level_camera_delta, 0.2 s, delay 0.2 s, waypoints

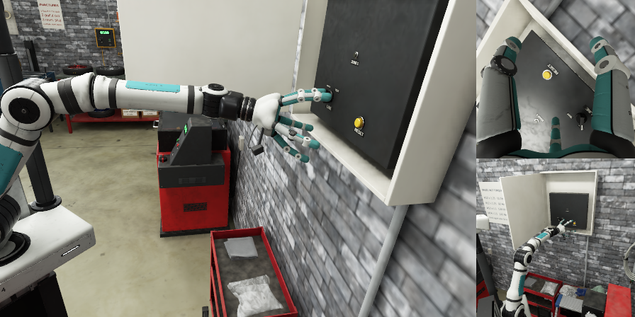R 196 240 688, 98 12 -18, 20 -18 96, 158, tips 0 -90 147, 85 -28 147, 53 73 147, -53 73 147, -85 -28 146. Camera 1823, 2 44 90, 100 -5 0

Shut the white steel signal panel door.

R413569574490497501500t500500501i499501501m499499500r501500500l500500500
